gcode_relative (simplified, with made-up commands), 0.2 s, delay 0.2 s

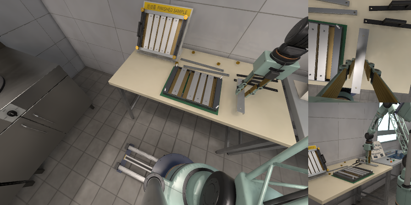R 619 -118 100, 0 -3 -100, -1 -100 3, 39. Base. Camera 42 236 634, 47 20 -86, 39 -92 0

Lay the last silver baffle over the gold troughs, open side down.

G91 G1 X0.8 Y47.1 Z4.4 A0.0 B0.0 C0.0 S26.5
